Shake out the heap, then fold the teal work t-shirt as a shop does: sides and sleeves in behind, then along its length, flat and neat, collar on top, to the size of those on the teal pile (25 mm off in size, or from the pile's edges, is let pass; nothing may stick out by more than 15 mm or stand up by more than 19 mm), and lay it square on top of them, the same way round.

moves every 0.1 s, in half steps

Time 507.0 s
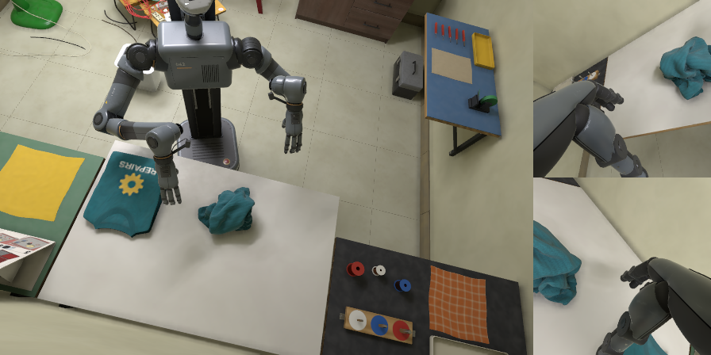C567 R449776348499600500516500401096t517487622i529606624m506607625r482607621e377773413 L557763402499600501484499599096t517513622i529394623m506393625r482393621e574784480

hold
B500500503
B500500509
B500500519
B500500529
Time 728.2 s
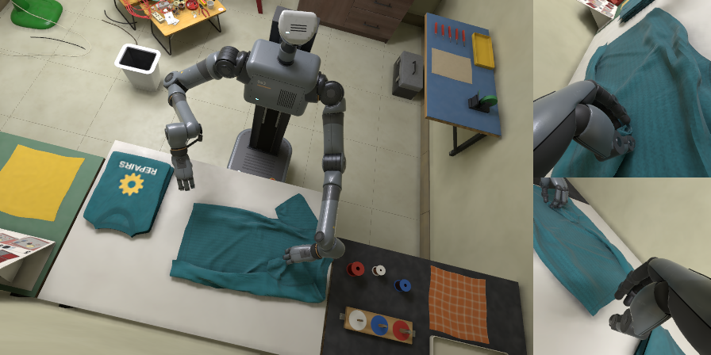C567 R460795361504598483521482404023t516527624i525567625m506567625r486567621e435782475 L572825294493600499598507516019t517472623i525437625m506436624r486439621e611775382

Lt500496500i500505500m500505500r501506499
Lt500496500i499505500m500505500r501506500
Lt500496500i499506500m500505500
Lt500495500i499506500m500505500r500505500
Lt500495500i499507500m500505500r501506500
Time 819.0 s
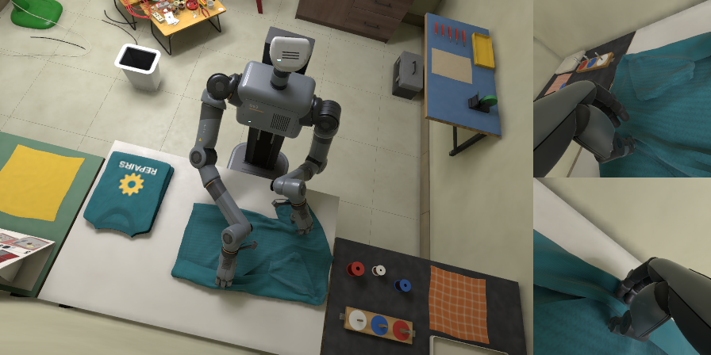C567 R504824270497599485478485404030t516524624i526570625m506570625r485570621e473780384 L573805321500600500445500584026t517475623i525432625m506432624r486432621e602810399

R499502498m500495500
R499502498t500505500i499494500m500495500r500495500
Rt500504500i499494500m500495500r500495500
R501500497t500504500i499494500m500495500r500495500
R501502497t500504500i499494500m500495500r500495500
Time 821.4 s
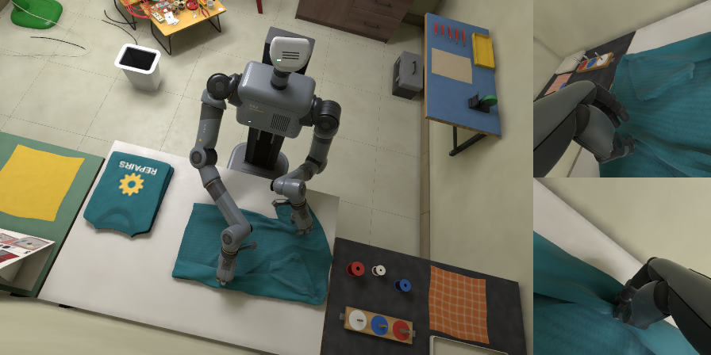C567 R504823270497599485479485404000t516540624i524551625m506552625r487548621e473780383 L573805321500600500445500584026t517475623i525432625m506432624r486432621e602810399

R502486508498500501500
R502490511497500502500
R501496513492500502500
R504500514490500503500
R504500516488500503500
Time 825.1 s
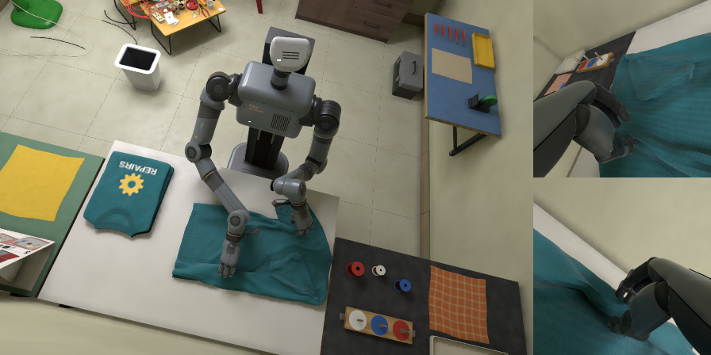C567 R506822278491590458481457412030t517524623i526570624m506570625r485570621e465791395 L573805321500600500445500584026t517475623i525432625m506432624r486432621e602810399

R490452522508500498500
R482450529511500498500
R467454535512500497500
R453458539514500496500
R441464541514500496500
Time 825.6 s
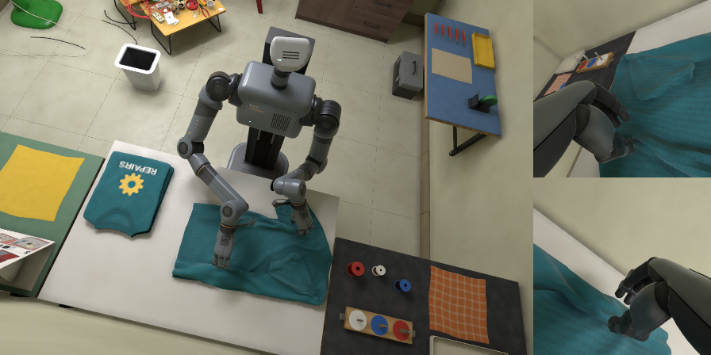C567 R499810286493594467480466408030t517524623i526570624m506570625r485570621e456789399 L573805321500600500445500584026t517475623i525432625m506432624r486432621e602810399

R437470543512500497500e449488527
R438480545512502497500
R440490544512502497500
R443496545511500498500
R446498547509500499500
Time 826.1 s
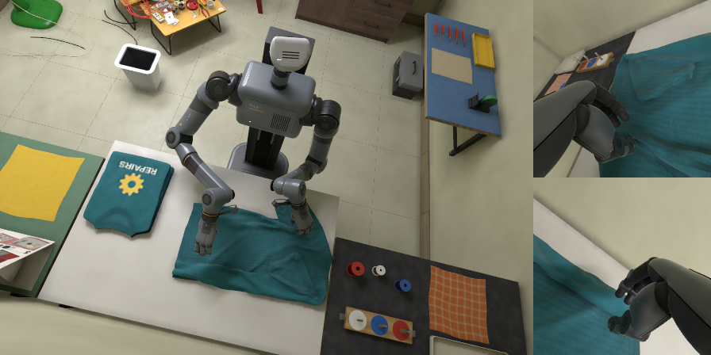C567 R483805298495597477478476405030t517524623i526570624m506570625r485570621e444787408 L573805321500600500445500584026t517475623i525432625m506432624r486432621e602810399

R447500549508500498500
R447500549508500498500
R446500550509500499500e460488551
R447500549507500500500e462484550
R458500540506500499500
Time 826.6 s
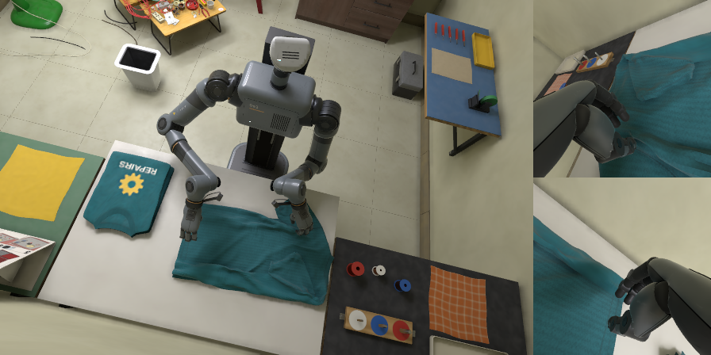C567 R467805313497599484478484404030t517524623i526570624m506570625r485570621e434785422 L573805321500600500445500584026t517475623i525432625m506432624r486432621e602810399

R472500528
R487500514
R496500505 L502500499
R500500500
hold
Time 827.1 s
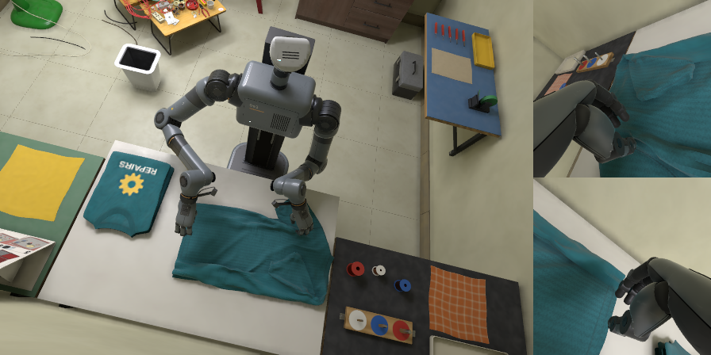C567 R463805317497599486478486403030t517524623i526570624m506570625r485570621e431784427 L573805321500600500445500584026t517475623i525432625m506432624r486432621e602810399

B499500500
B491500500
B476500500
B461500499
B451500499
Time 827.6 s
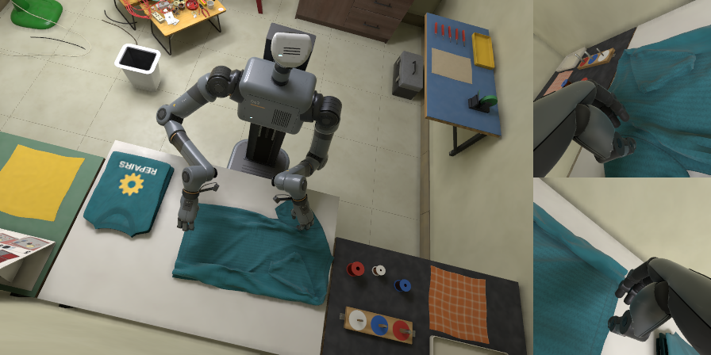C567 R465806325498599487478486403030t517524623i526570624m506570625r485570621e434784436 L575805329500600501445499584026t517475623i525432625m506432624r486432621e604810408

B448500499
B452500499
B462500499
B477500499
hold
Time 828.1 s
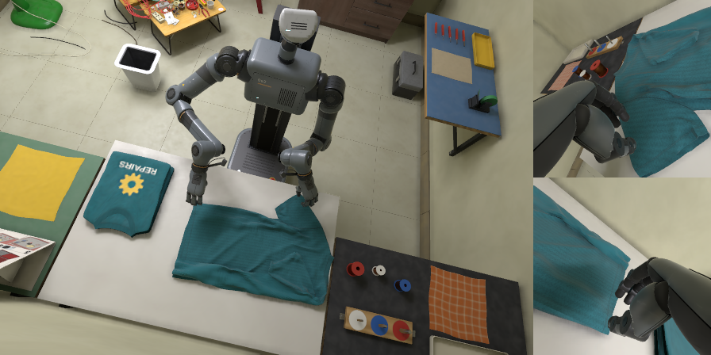C567 R471805348497599486478485404030t517524623i526570624m506570625r485570621e439784458 L581804352500600500445500584026t517475623i525432625m506432624r486432621e610810430

hold
hold
hold
hold
hold
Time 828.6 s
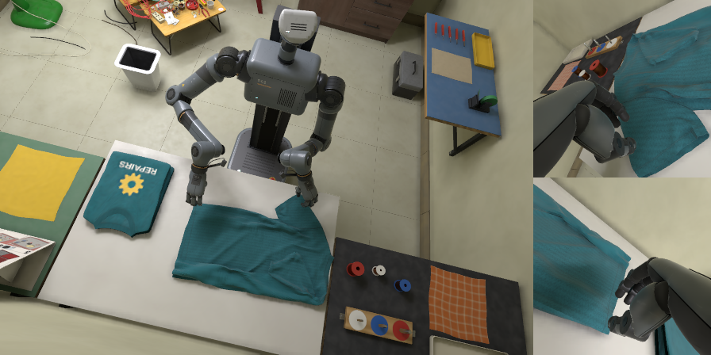C567 R471805348497599486478486404030t517524623i526570624m506570625r485570621e439784458 L581805351500600500445500584026t517475623i525432625m506432624r486432621e610810430

hold
hold
hold
hold
hold
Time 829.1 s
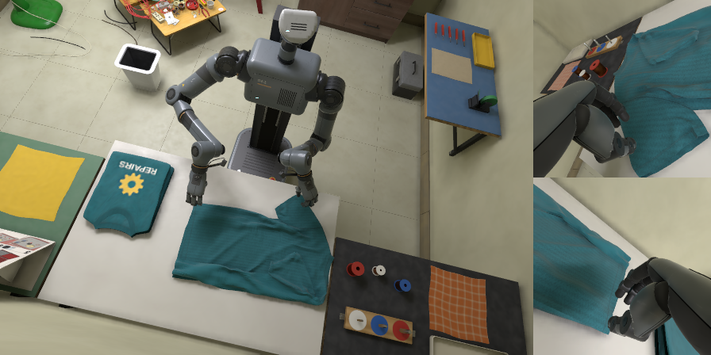C567 R471805348497599486478486404030t517524623i526570624m506570625r485570621e439784458 L581805351500600500445500584026t517475623i525432625m506432624r486432621e610810430

hold
hold
hold
Rr500501500 L500502496500508500500t499502500i500498500m500498500r500498500
R500502500 L499504491500518500500
R500506500502500499500 L500506488497526499500
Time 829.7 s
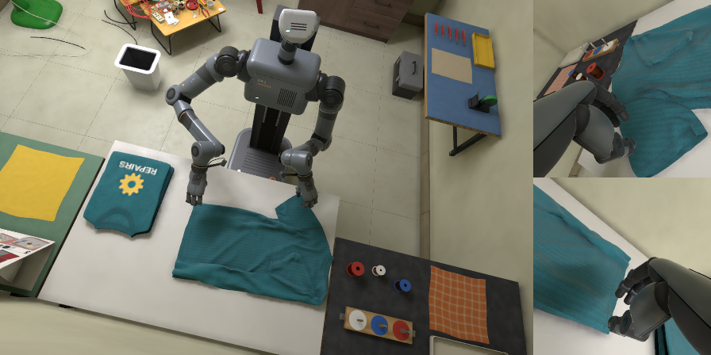C567 R471805348497599486478486404030t517524623i526570624m506570625r485570621e439784458 L581805351500600500451500587029t517476623i526431625m506430624r485430621e611810430

R501508502 L501508486497532499500t500501500
R501508502 L502508487498534501500
R501508502503500501500 L501510490498534501500
R500510500 L502510492497534499500
R502510499 L503510494497534499500
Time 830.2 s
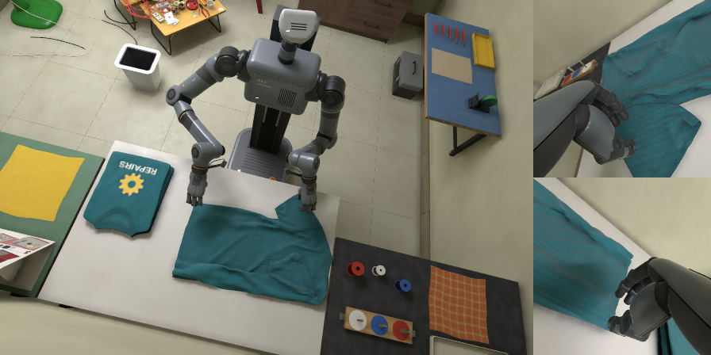C567 R471807348498599488478488403030t517524623i526570624m506570625r485571621e440784458 L581808347500600499478501597030t517477623i526430625m506430624r485430621e619809434

R500510500 L504510495498534501500
R500508500502500499500 L505510497498534501500
R501510502 L503510498498536501500
R501510502503498501500 L504512500498536501500
R501512502 L505512501497534499500
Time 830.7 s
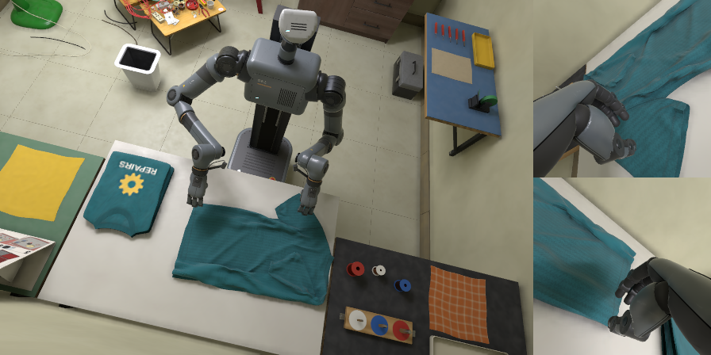C567 R471811349498599489478489403030t517524623i526570624m506570625r485571621e440785458 L582811346499600497515503599030t517477623i526430625m506430624r485430621e627808438

R500510500502500499500 L505512501497534499500
R501510502 L506510506498534501500
R501510502502500499500 L509510511498534501500
R503512501 L509510516498534501500
R502510499503500501500 L509512520498534501500
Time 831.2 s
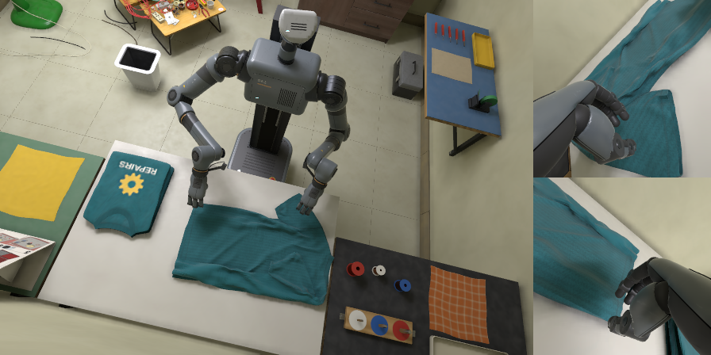C567 R471814349499600491479491403030t517524623i526570624m506570625r485571621e441786458 L584814348498600495546505589030t517477623i526430625m506430624r485430621e635805443

R500512500 L511514524499534503500
R501512502 L514514524499534503500
R501516502502500499500 L512516525498534501500
R501518502 L513518527500534500500
R501522502 L513524527500532500500
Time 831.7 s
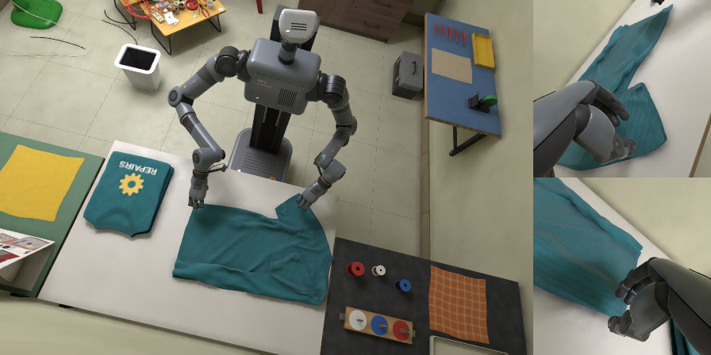C567 R472818349499600493478493403030t517524623i526570624m506570625r485571621e441787459 L587819355495600495572507569030t517477623i526430625m506430624r485430621e643801449

R501526502 L513530527500530500500
R501526502 L510528522500524500500
R502522503 L509522516500516500500
R499512503 L505512509
hold
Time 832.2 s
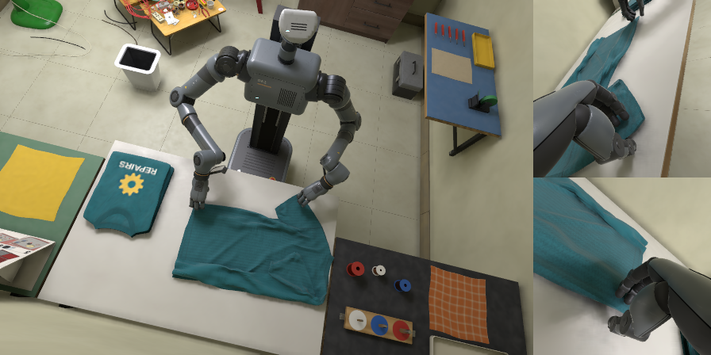C567 R472824350499600493479493403030t517524623i526570624m506570625r485571621e443789460 L590825361494600496584507554030t517477623i526430625m506430624r485430621e647798453

L500500500
hold
hold
R500502496 L500502500
R499506494502500499500 L500506500500502500500
R499510494 L500508500
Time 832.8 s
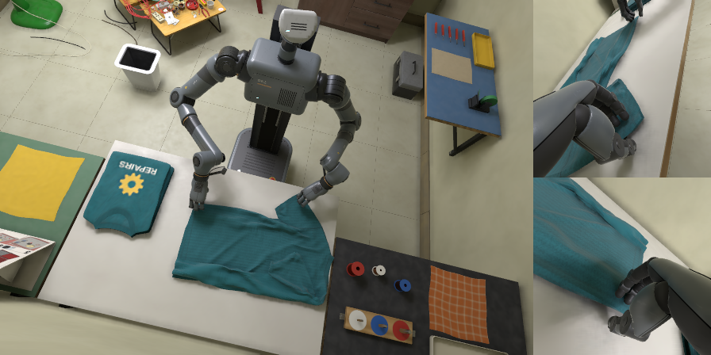C567 R472824349499600493478493403030t517524623i526570624m506570625r485571621e443789459 L590826361494600496584507553030t517477623i526430625m506430624r485430621e647798453

R500508493 L499508498
R500504496
hold
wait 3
R500502500 L500502500
R500504500 L500504500
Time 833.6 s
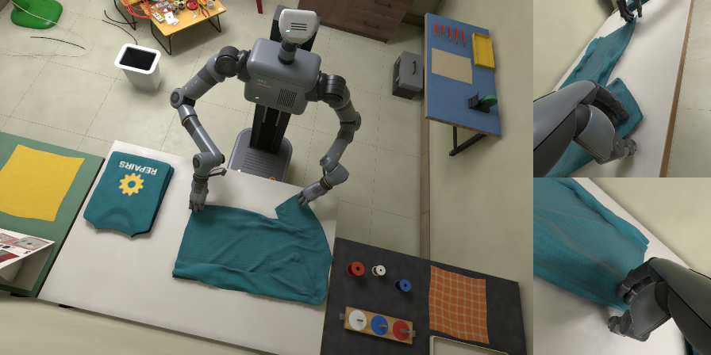C567 R472825348499600493478493403030t517524623i526570624m506570625r485571621e443789459 L589827360494600496584507553030t517477623i526430625m506430624r485430621e647798453

R500504500 L500504500
R500504500 L500506500
R500506500
hold
R502504499 L500504500
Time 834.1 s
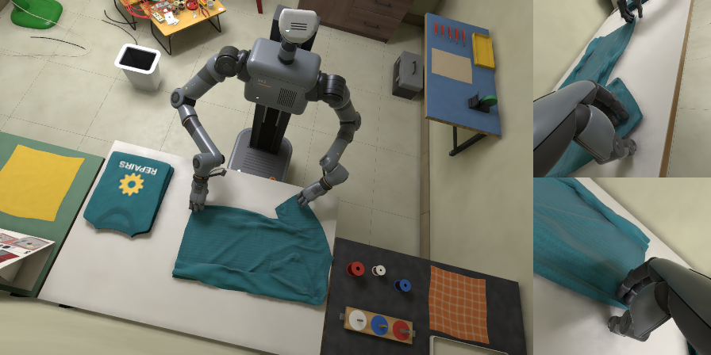C567 R471827348499600493478493403030t517524623i526570624m506570625r485571621e444789459 L589827360494600496584507553030t517477623i526430625m506430624r485430621e647798453

R501504497
R499504498
R500506500
hold
Lt501500501
Rt500499500
hold
Rt500502500i500498500m500497500r500496500 Lt501497500i500503500m500502500r500502500
Rt500504500i500496500m500495500r501494500 Lt500494500i500505500m500504500r500505500
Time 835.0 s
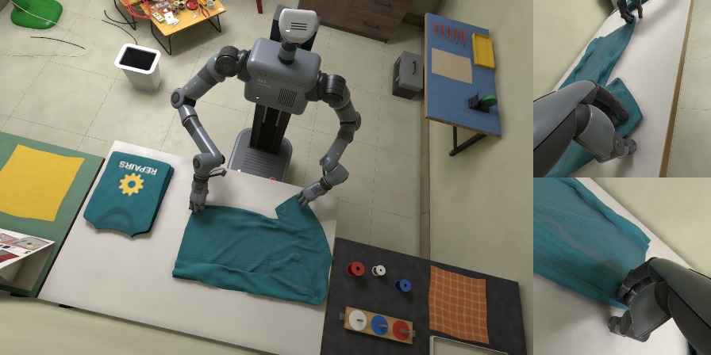C567 R472827348499600493478493403029t517524623i526570624m506570625r485571621e444789459 L589827360494600496584507553030t517476624i526430625m506430624r485430621e647798453

Rm500495500r501494500 Li500505500
Rt500504500i500496500m500495500r501494500 L500504500t500494499i500505500m500504500r500505500
Rt500504500i500496500m500495500r501494500 Lt500493499i500505500m500504500r500505500
Rt500504500i500496500m500495500r501494500 Li500505500m500504501r500505500
Rt500505500i500496500m500495500r501494499 Li499505500m500504500r500505500
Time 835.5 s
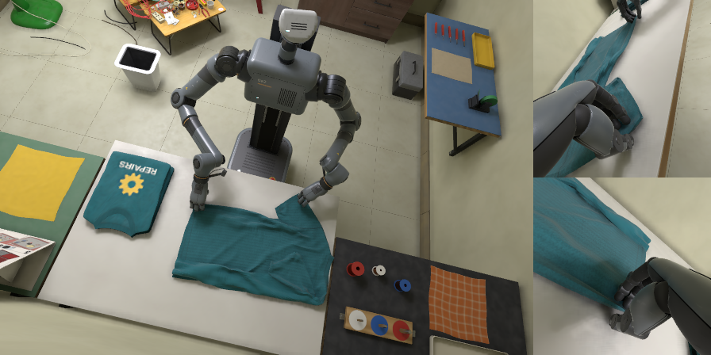C567 R472827348499600493479493403019t517527624i525564624m506562625r486561621e444789459 L590827361494600496584507553015t516469623i525438625m506436624r486438621e647798453

Rt500505500i500496500m500495500r501494499 Lt500496500i499506500m500505500r500505500
Rt500505500i500496500m500494500r501494500 Li499506500m500506500r500505500
Rt500505500i500496500m500494500 L499504498t500496500i499506500m500505500r500505500
Rt500505500i500496500m500494500r500495500 Lt500496500i499507499m500505500r500505500
Rt500506500i500495500m500494500r500495500 Lt500496500i499507499m500506500r500505500
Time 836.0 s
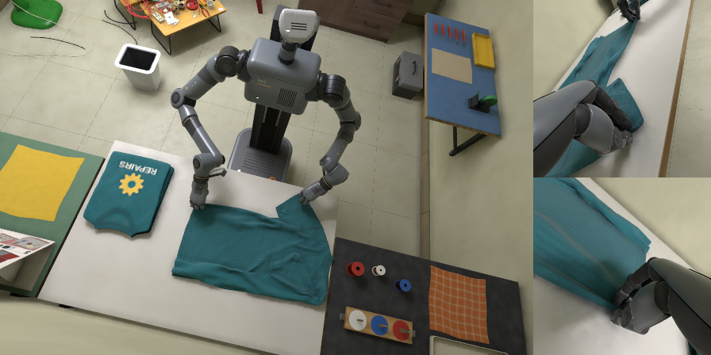C567 R472827348499600493479493403005t517534624i524558625m506553625r487552621e444789459 L589827360494600496584507553003t516464624i524446625m506443625r487445621e647798453

Rt500506500i500495500m500495500 Lt501495500m500506500r500505500
Rt500506500i500495500 Lt501494500m500506500r500505500
Rt500507499i500495499m500499499 Lt501491497i500506498m500503498
Rt501503499i499494499 Lt503474489i499516493m500508495
Rt502520493i499490496m500493496 Lt506460479i498525488m500513493
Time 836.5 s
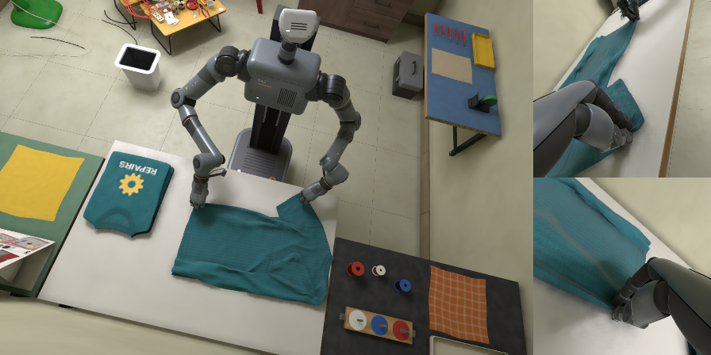C567 R472827348499600493479493403000t516537625i524553625m506551625r487548621e444789459 L589827361494600496584507553000t516463624i524448625m506449625r487452621e647798453

Rt505534484i499482491m500488494 Lt507456475i498528485m500514492
Rt508545475i498476487m500484492 Lm500513493
Rt508543475
Lt508466479i498524487
hold
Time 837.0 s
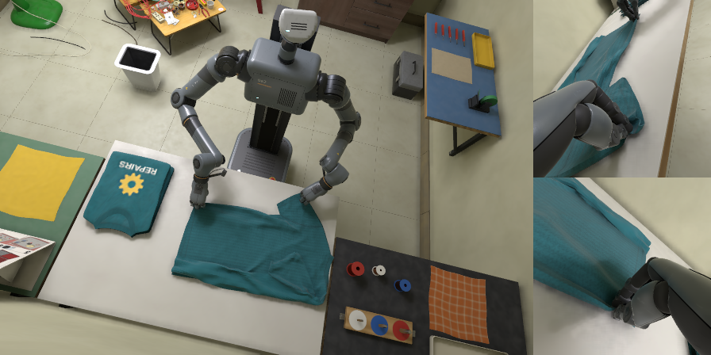C567 R472827348499600493479493403000t515539624i524551625m506551625r487548621e444789459 L589827360494600496584507553000t514453621i524452624m506451624r487453621e647798453

hold
hold
L500504500
hold
hold
R500508500
hold
R500506500
L499506498
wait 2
R498502501 L499498498
R498498501 L499490498
R496494500501500502500 L501480497503498501500
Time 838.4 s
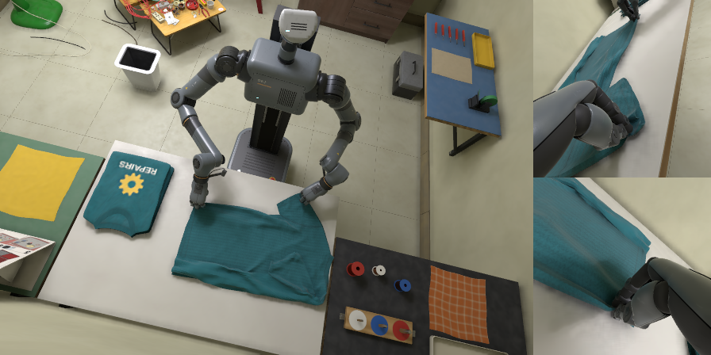C567 R471827348499600493478493403000t515539624i524551624m506551626r487548621e444789459 L589826360494600496584507553000t514453621i523453624m506450625r487453621e647798453

R497490502 L501472497
R497488502 L498468497499496503500
R496488500 L497470495498494501500
R497490499 L498472492498494501500
R497492499 L498472489499494503500
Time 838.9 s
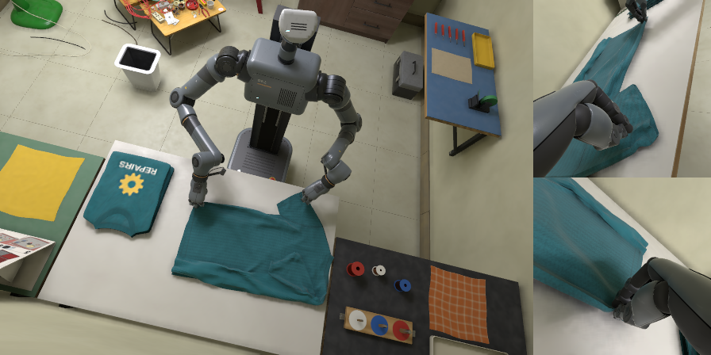C567 R470824348498600494479493403000t515540624i524550624m506551626r487548621e443788459 L589819359493600496582508557000t514453621i523453624m506450625r487453621e647798450

R497494499 L498478489501494502500t504496499i500502499m500502499r500496500
L498486492500496500500
R500498500 L498494497t504486494i499509496m500504497
Lt503485493i499511495
Li499510495
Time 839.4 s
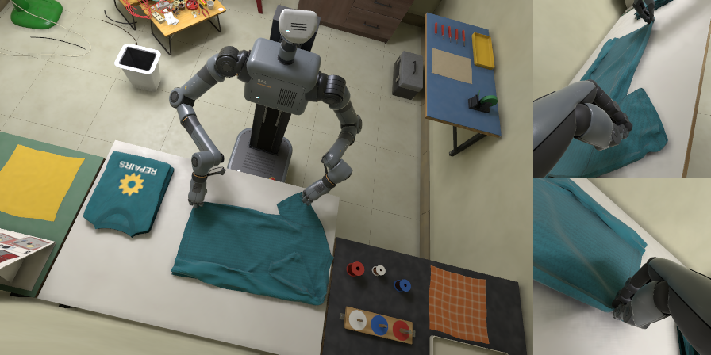C567 R470823348498600494479493403000t515540624i524550624m506551626r487548621e442788459 L589815357493600496580508559000t515454622i524449625m506449625r487449621e647798448

Lt502489494i499508496m500503498
Lt501495497i500504498m500502499
Lt501500498i500502499m500500501
Lt500507500i500495501m500494501r499494501
L503504501498502501500t499520501i502483502m500484502r499489500
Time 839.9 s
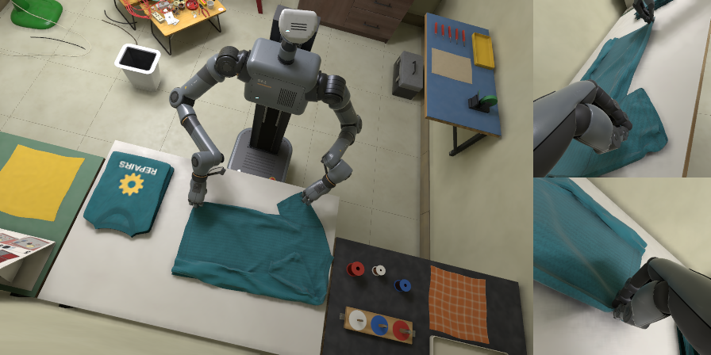C567 R470823348498600494479493403000t515540624i524550624m506551626r487548621e442788459 L589815357493600496580508559000t515456620i524448625m506447625r487447621e647798448

L504506502t499527502i502476502m500480502r498479500
L502508503499502503500t500522501i502480500m500481500
L502508503499504503500t501511501i501490499m500490499
L504508502i500497499r500496500
L504508502498502501500i500500499
